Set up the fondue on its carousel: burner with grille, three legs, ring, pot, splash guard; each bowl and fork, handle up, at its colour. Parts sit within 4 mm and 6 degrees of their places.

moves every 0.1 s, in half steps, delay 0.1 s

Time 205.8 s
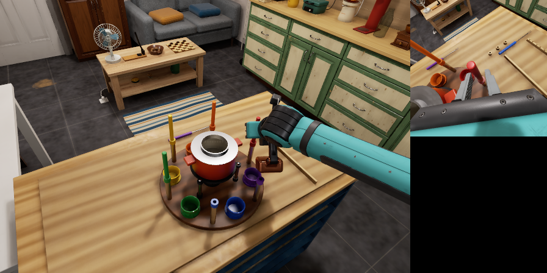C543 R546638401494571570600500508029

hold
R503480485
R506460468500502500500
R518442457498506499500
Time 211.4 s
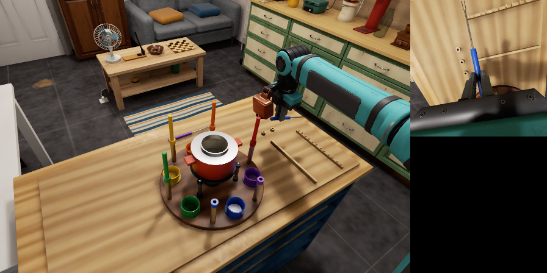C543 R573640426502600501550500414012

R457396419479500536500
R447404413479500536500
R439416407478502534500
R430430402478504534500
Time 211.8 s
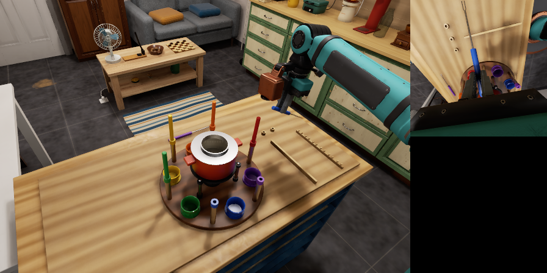C543 R565622412480597489550501414012

R425442396480506535500
R420454393480506535500
R417460389480506535500
R417464389479508536500
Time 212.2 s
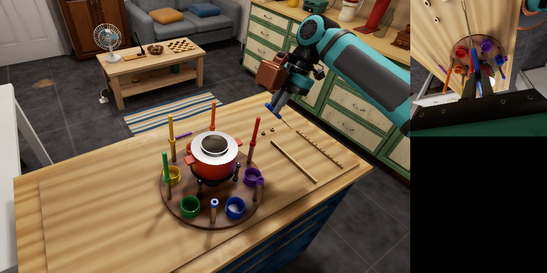C543 R552613394461590479547500412012

R418468387479508539500
R420470388481510540500
R420472388482510538500
R420472388482510538500
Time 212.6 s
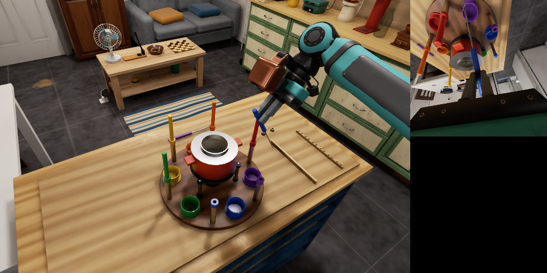C543 R537607375441576472543501410012

R420474388482510538500
R420474388481510540500
R423476390481510540500
R428482398484510540500
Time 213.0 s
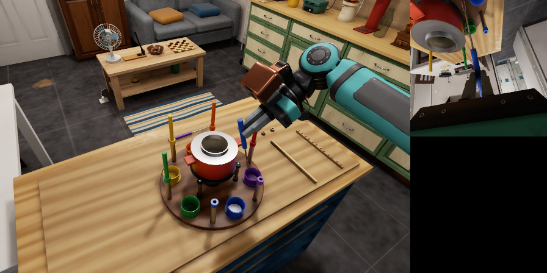C543 R522602356424557469538500407012

R437492409487508535500
R456512436491506525500
R476530463494504513500
R490532486
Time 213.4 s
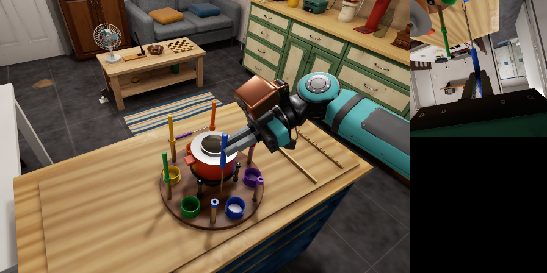C543 R512602342413539469534501406012

hold
hold
hold
hold
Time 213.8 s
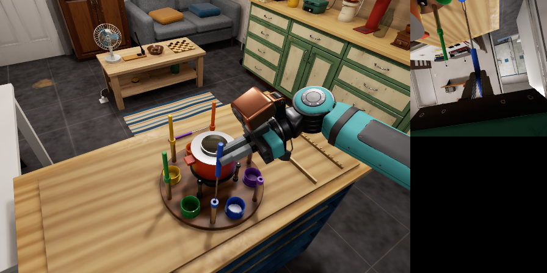C543 R511606341413538470533500406012

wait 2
R501500498
R501504498
R501508498
R501510498499500502500
R501512498
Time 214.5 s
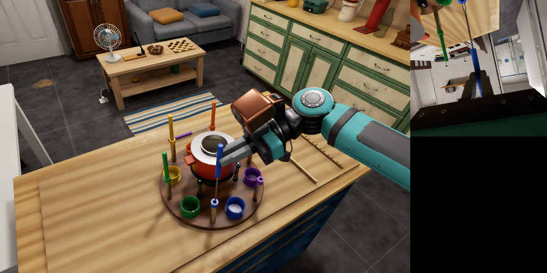C543 R511607341413538469533500406012

R501512498
R503512499
R503508499
R503504499
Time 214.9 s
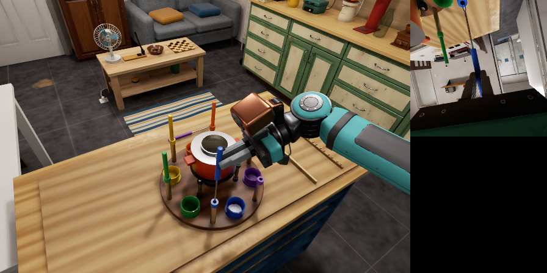C543 R511609341412537469533500406012

R501500498
hold
hold
R501520498
R501544498
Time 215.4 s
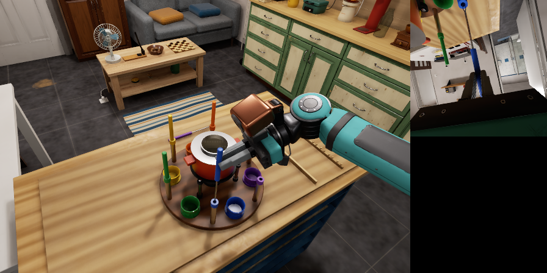C543 R511610341413537469533500406012

R501570498
R501580498
R503584499
R503582499
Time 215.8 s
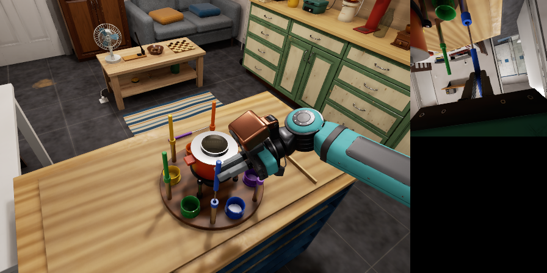C543 R511624341412537469533500406012

R503568499
R502548497
R502526497
hold
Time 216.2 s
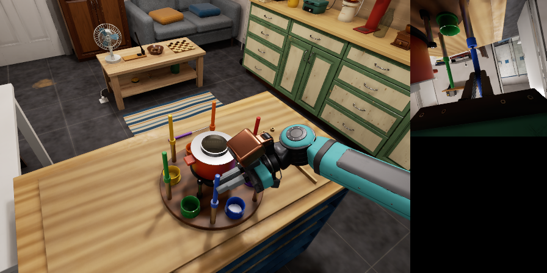C543 R511634341412537469533500406012

hold
hold
R501498498500500500517
hold
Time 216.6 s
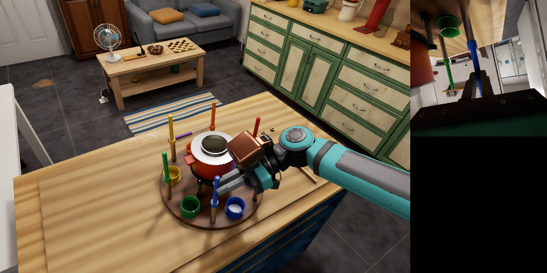C543 R511634341412537469533500406021

hold
hold
hold
hold
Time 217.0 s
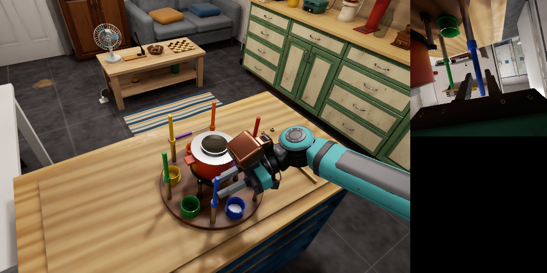C543 R511634341413537469533500406029

hold
hold
hold
hold
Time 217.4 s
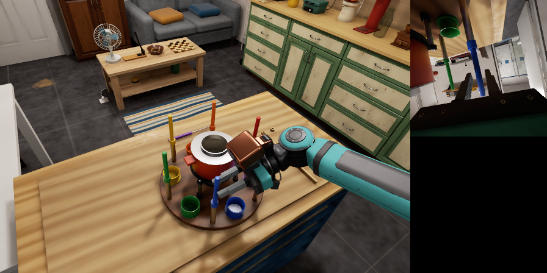C543 R511634341413537469533500406029

hold
hold
hold
R520486506
R536476514
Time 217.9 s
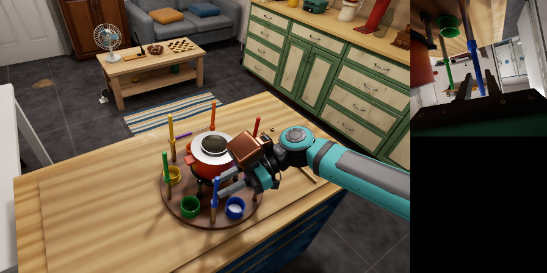C543 R512634341413537469533500406029

R554462528502500497500
R551458543505498492500
R523462567508498481500
R487474589512496470500
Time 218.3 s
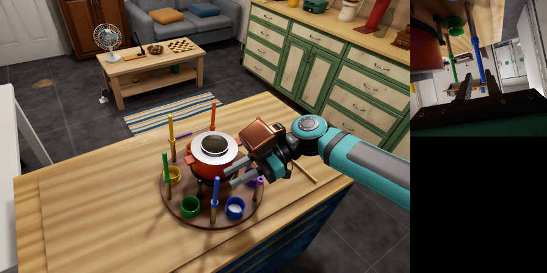C543 R520627348414542470534500406029

R457484606515494462500
R444488612516492460500
R443490613516494460500
R443492613516494460500
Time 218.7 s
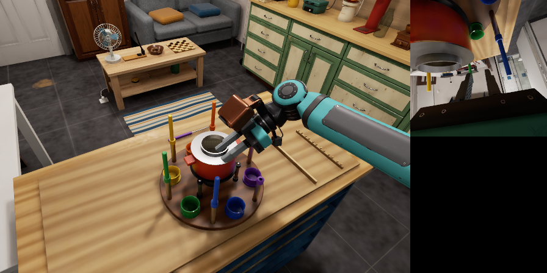C543 R512625368428563471537500407029

R443496613518494462500
R442502615518494462500
R442506615517494463500
R443510613517494463500
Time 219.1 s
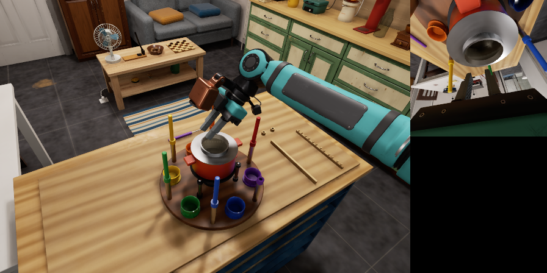C543 R502625388447581476541500409029

R445518614517494466500
R446528613517494466500
R451544609519494467500
R456558605520494465500
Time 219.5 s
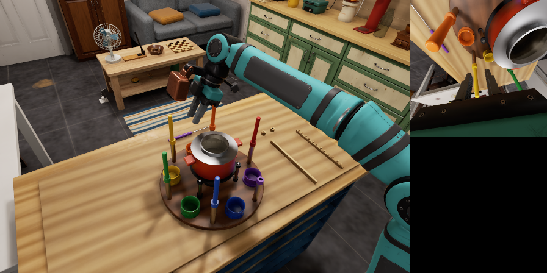C543 R492630409467593483544500410029

R461576596521494464500
R465586590520494463500
R473596582521496464500
R475602575520496465500
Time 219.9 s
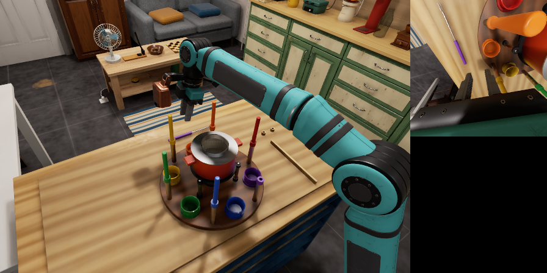C543 R485645426489599494548500412029

R482602565519496467500
R487596556518496469500
R492576542515498477500
R496554528511498483500
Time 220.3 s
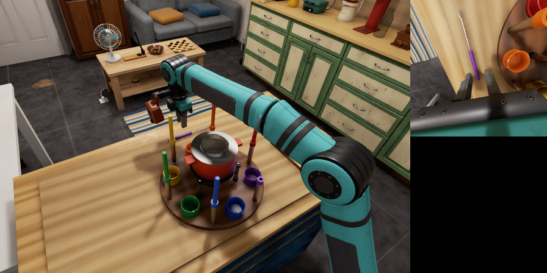C543 R482663436508600504549499413029

R500528514
hold
hold
hold
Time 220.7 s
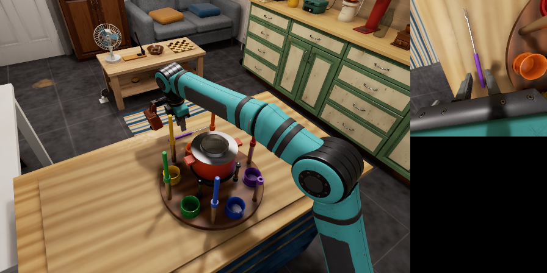C543 R482667438512599506550500413029

hold
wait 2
R502518501
R500538500
R500558500501502498500
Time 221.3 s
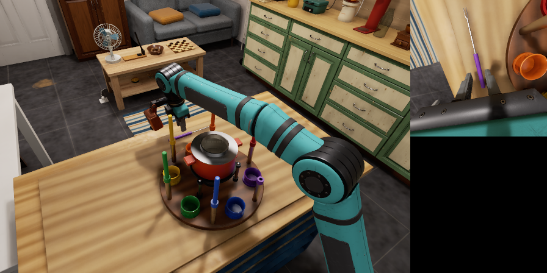C543 R482669438512599507550500413029

R501560498
R503546499
R503530499
R503512499
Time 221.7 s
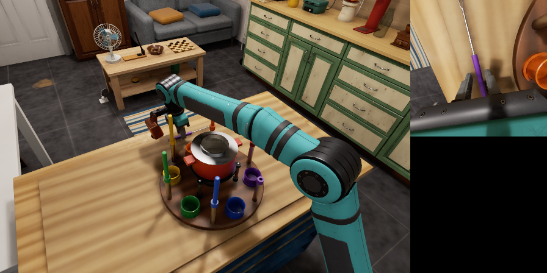C543 R482679438513599507549500413029

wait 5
R503496499
hold
hold
R503496499499500502471
hold
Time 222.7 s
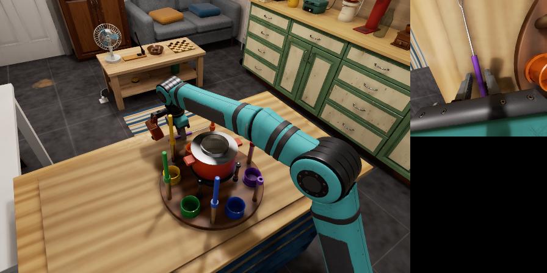C543 R482679438513599507549500413025

hold
hold
R503486499
R503464499
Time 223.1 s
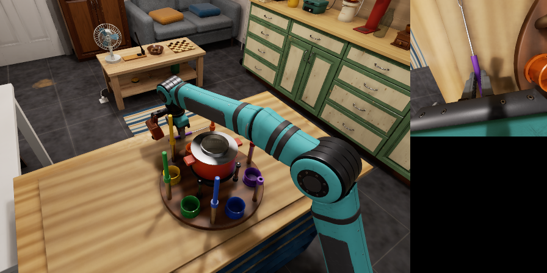C543 R482679438512599506549500413012

R505434496499500504500
R510408488496502509500
R515388481493504514500
R520376473490506520500
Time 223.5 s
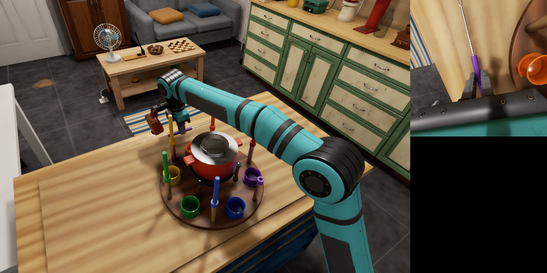C543 R483668437509599505549500413012

R521374471487506523500
R524372468486506525500
R524372468486506525500
R525372466486506525500
